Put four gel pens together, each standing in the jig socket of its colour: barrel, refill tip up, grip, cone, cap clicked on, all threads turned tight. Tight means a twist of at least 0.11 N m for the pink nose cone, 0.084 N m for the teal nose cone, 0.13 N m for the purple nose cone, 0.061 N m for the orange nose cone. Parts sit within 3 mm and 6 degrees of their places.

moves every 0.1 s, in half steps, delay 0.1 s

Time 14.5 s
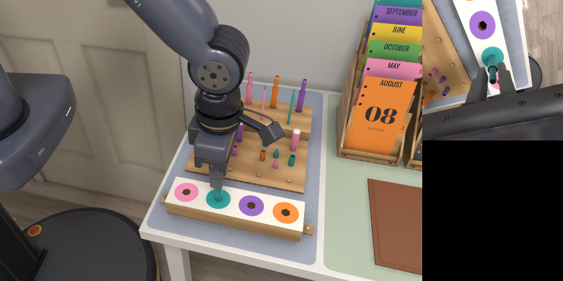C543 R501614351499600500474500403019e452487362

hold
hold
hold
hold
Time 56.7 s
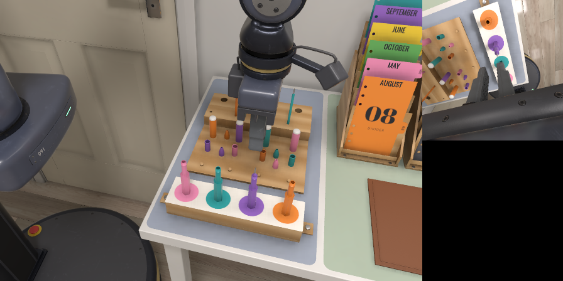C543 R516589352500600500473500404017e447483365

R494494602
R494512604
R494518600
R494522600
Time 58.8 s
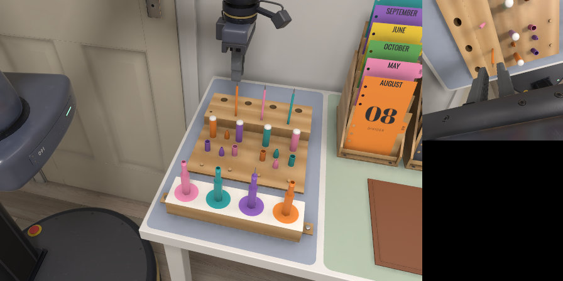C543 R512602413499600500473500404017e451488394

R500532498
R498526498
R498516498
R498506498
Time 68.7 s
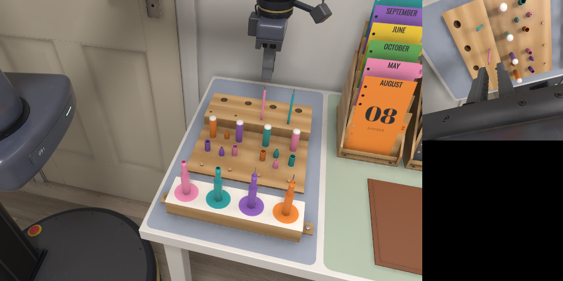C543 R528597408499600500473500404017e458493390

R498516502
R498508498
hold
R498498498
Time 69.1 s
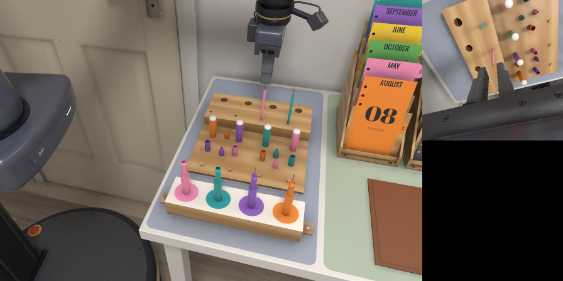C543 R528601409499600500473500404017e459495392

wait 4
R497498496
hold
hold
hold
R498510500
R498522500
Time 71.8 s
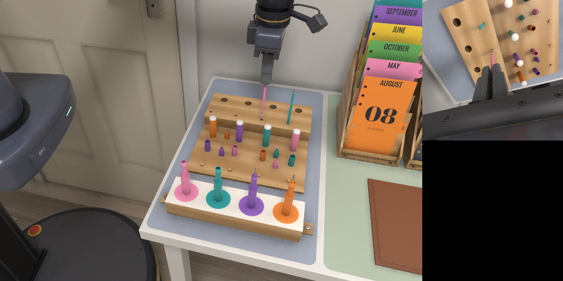C543 R528599409499600500473500404005e459495392

R477408471
R462420453
R452440439
R444460428
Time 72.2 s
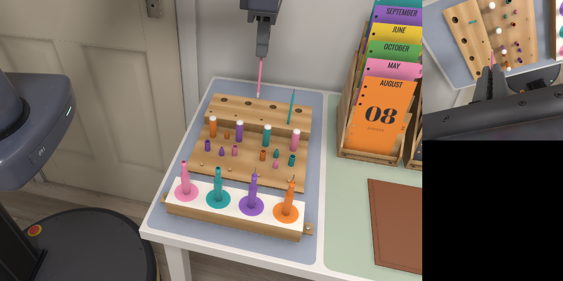C543 R522581401500600500473500404005e449485387

R439476421
R434486419500500500500
R434490419
R436490419
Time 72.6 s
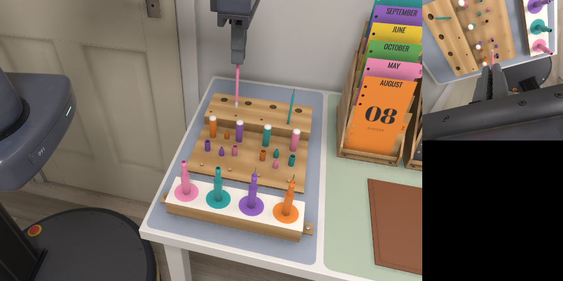C543 R509576384500600501473501404005e437476379

R438492419
R439494423
R442496428
R449498435
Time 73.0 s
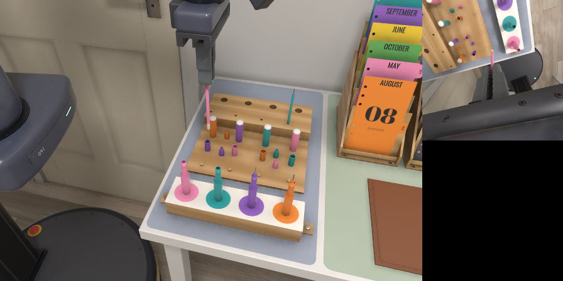C543 R495575367500600501473501404005e426470373

R457502444
R467510459
R477516471
R487518484
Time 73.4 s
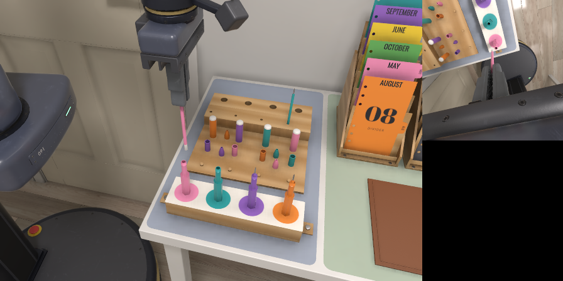C543 R487576356500600501473501404005e419468370

R495518495
hold
hold
hold
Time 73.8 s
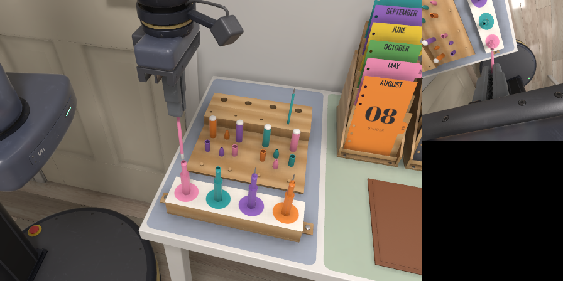C543 R486579355500600501473500404005e420469369

hold
hold
R500500500
hold
R500500500
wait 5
R498502498
R498506498
R500510498
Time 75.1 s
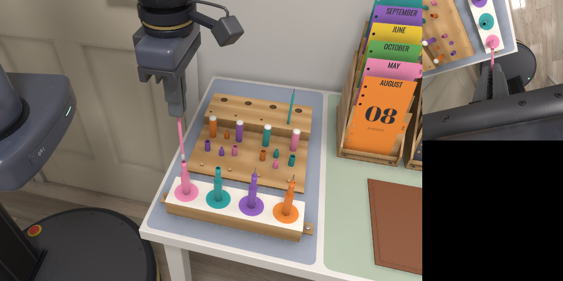C543 R486579355500600500473500404005e421469369

R500512500
R498510500
R498506500
hold
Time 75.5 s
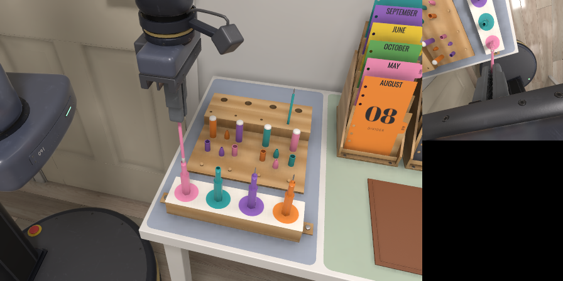C543 R486582355500600500473500404005e422469369

hold
R498500498
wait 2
R500500500
R500506500
R500518500
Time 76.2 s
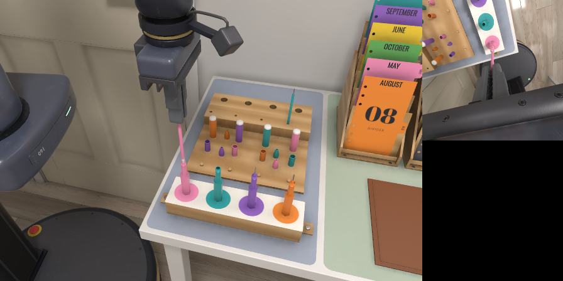C543 R486582355500600500473500404005e422469369

R498534500
R498552500
R500564500
R500564500
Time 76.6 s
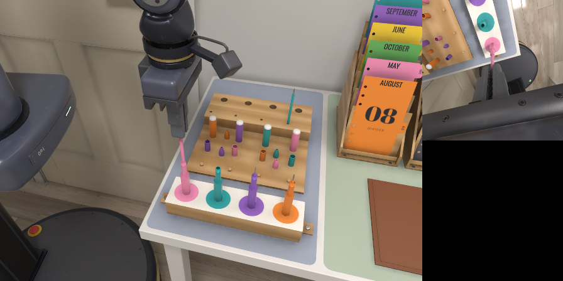C543 R486591355500600500473500404005e427471368

R498558500
R498548498
R498536498
R500524500
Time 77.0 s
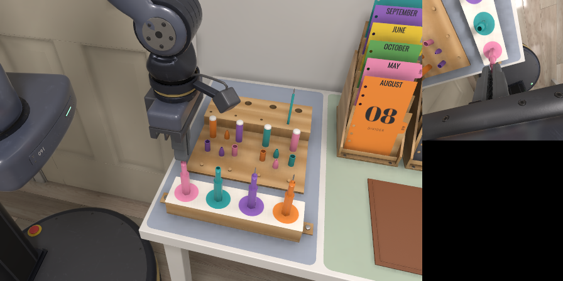C543 R486603355499600500473500404005e437476366

R500514500500500500512
hold
hold
hold
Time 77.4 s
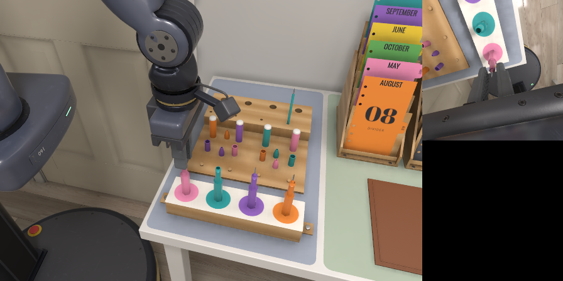C543 R486606355499600500473500404017e439478365

hold
hold
hold
hold
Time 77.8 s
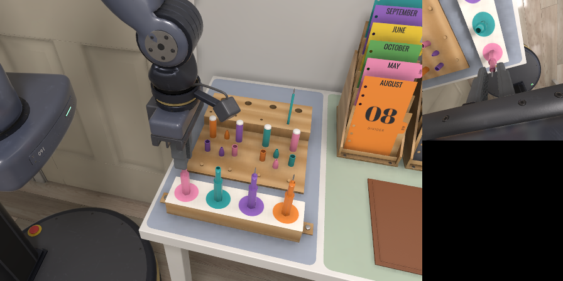C543 R486606355499600500473500404017e439478365

R498482500
R500460500
R503434504
R510416511
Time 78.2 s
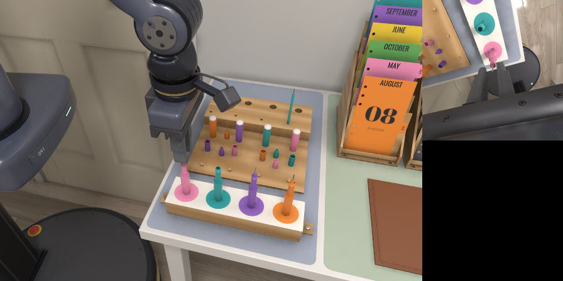C543 R486600355499600500473500404017e436476366

R528416526
R547432543
R566458558
R573486565
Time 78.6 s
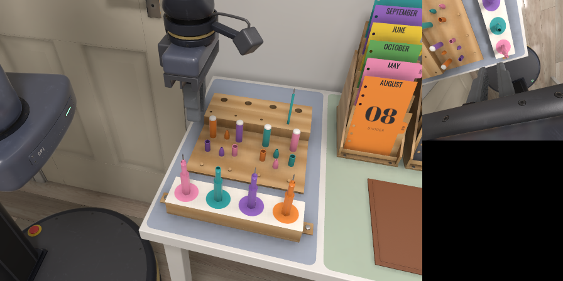C543 R494584362500600500473500404017e429472370

R577504567
R577512567
R578514569
R575514567
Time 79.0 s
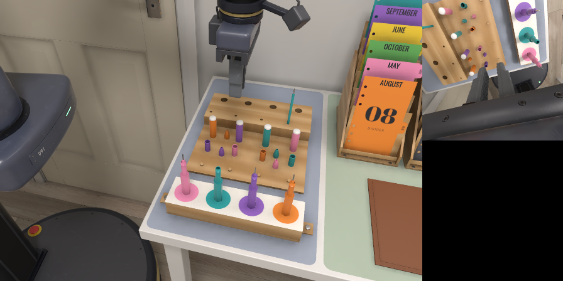C543 R512585377499600500473500404017e440478375

R575514567
R578516569
R575518565
R568522560
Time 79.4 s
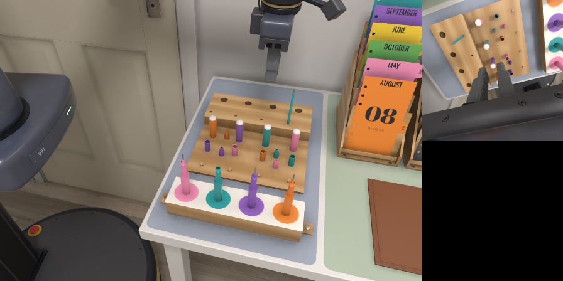C543 R529589393499600500473500404017e454488382

R559526551
R545528541
R531532528
R517534516
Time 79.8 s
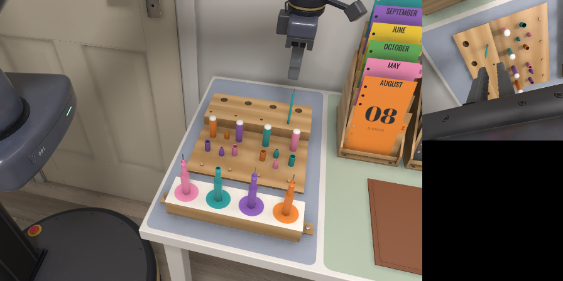C543 R541595403499600500473500404017e465501388

R507528507
R502518502
R498508498
hold
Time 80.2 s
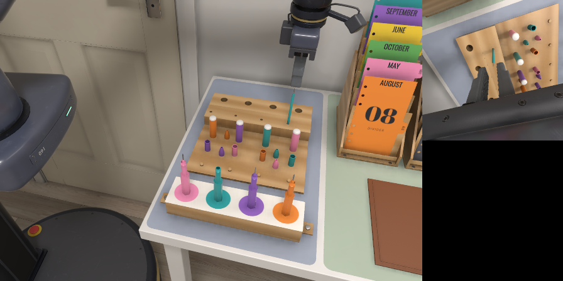C543 R543601405499600500473500404017e468506390

hold
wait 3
R497498496
hold
hold
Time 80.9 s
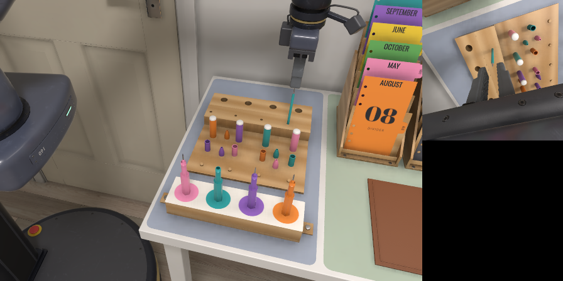C543 R543601405499600500473500404017e468506390

hold
R498508500
R498522500
R498530498
R498530498
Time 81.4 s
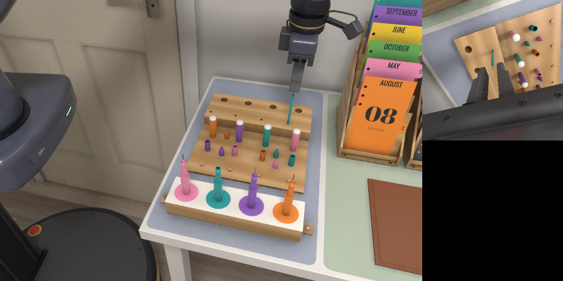C543 R543604405499600500473500404017e468507390

R498524498500500498500
R498516498
R498508498
hold
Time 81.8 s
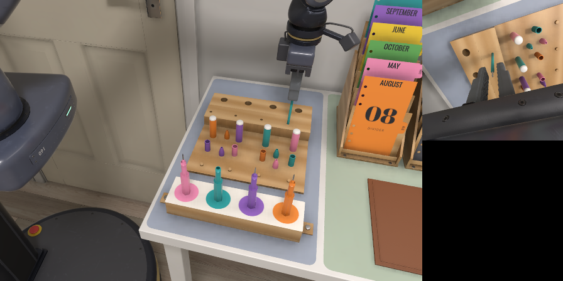C543 R543609405500600500473500404017e470509390

hold
R498496498500500500490
hold
R498498498
hold
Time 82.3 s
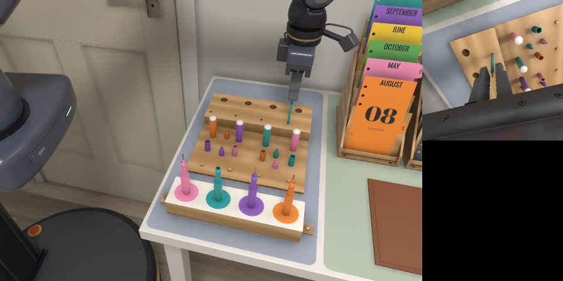C543 R543609405500600500473500404008e470509390

R498498498500500500497
hold
hold
R498482498500500500509
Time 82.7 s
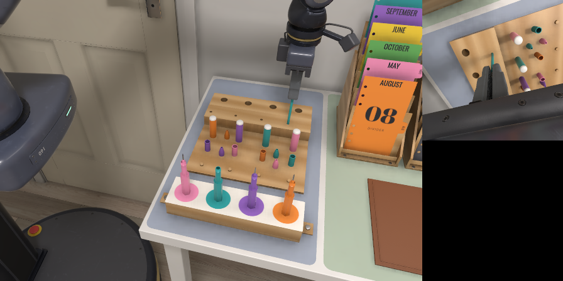C543 R543609405500600500473500404004e470509390

R498462498
R498434498
R495416497
R488404486
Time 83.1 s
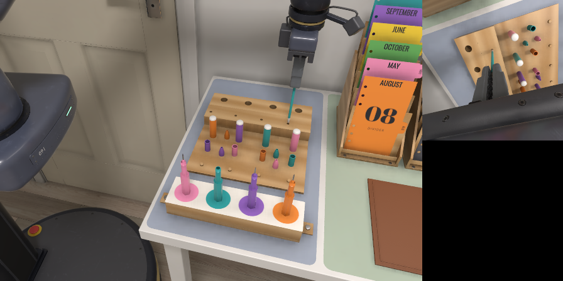C543 R542599405500600500474500404005e468505390

R477406471
R464420453
R452440439
R442458426
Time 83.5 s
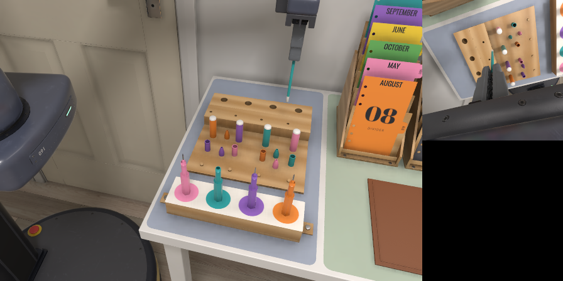C543 R537581397500600500474500404005e460494386

R437474421
R436486419
R436490419
R436490419
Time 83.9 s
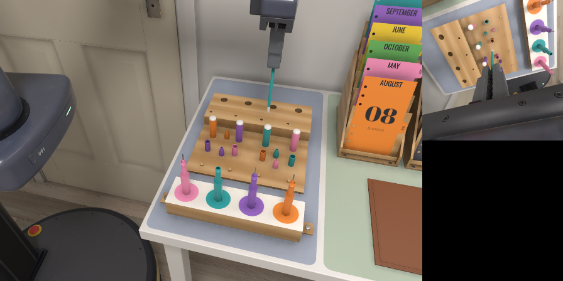C543 R524576380500600500474500404005e448483378

R437492421
R437494423
R442494426500500500500
R449498435
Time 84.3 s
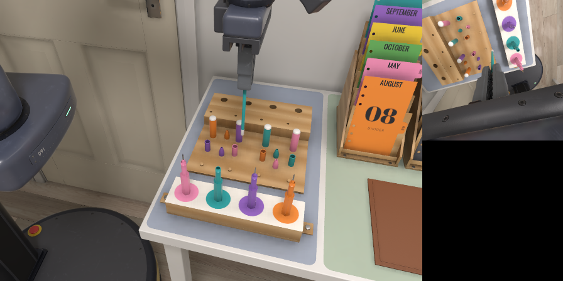C543 R510574363500600500474500404005e437476371

R457504446
R465510457
R477516471
R488518486
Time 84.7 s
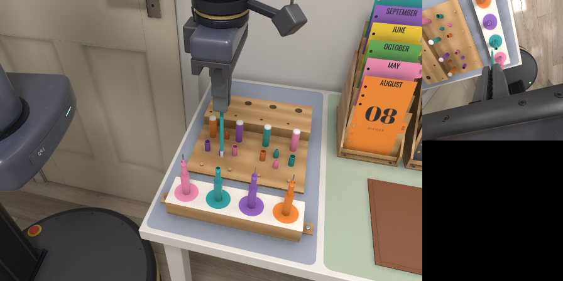C543 R502576352500600501474501404005e431473367

R495516495
hold
hold
hold
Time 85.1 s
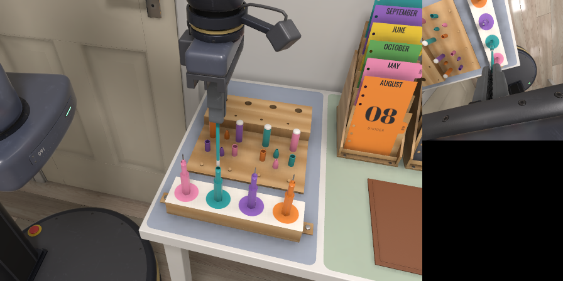C543 R501579351500600500473500404005e432474366

hold
R500500500
R500500502
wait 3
R498502500
R498506500
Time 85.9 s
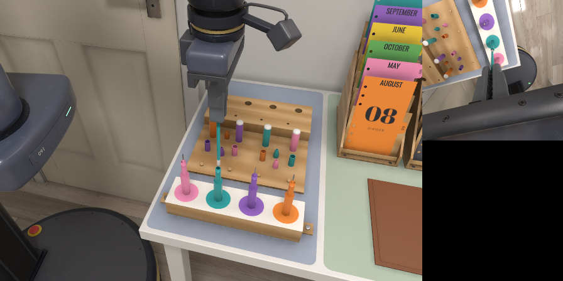C543 R501579351500600500474500404005e432474367

R498510498
R498512498
R498510498
R498506500
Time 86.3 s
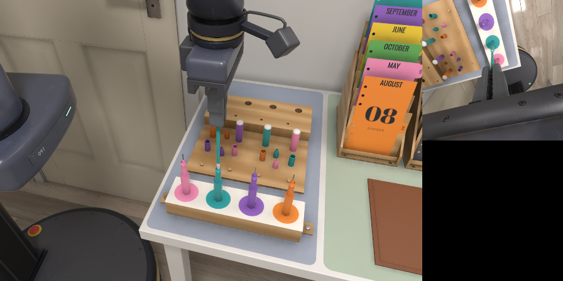C543 R501581351500600500473500404005e433474366

R498502500
hold
hold
R500512500
R500526500
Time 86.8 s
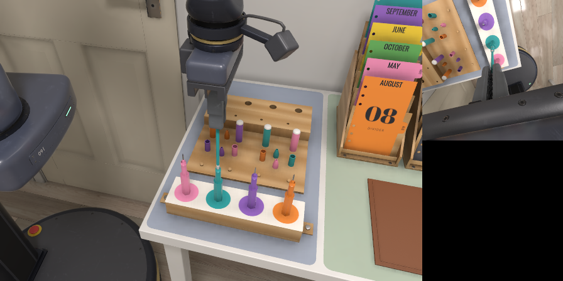C543 R501582351500600500473500404005e433474366

R500544498
R498558498
R498566500
R498564500
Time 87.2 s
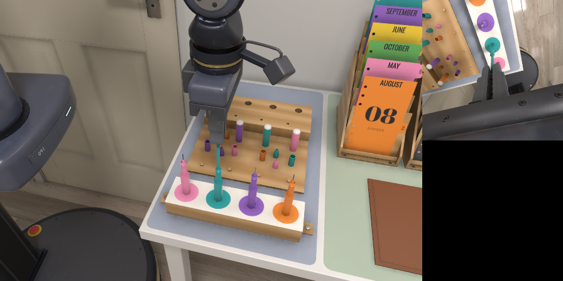C543 R501591351500600500473500404005e438477365

R498556500
R498544498
R500528498
R500518500500500500512
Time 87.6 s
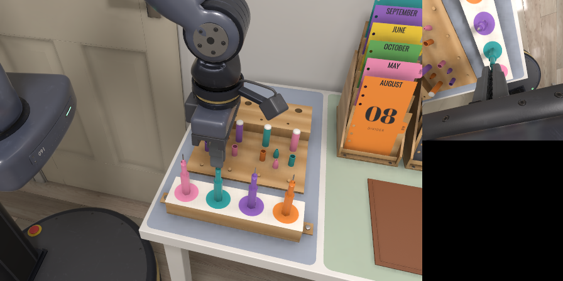C543 R501604351500600500473500404005e445482363

R500508500
R498502500
hold
hold
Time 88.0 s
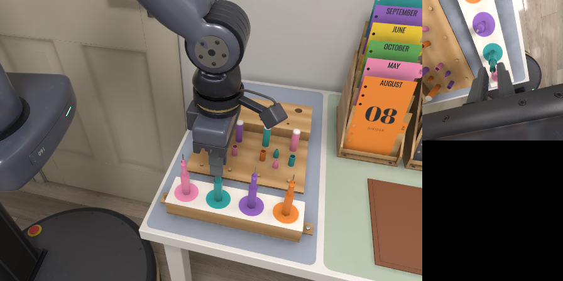C543 R501606351500600500473500404017e447483363

hold
hold
R498482500500500500506
R498462500
R499436504
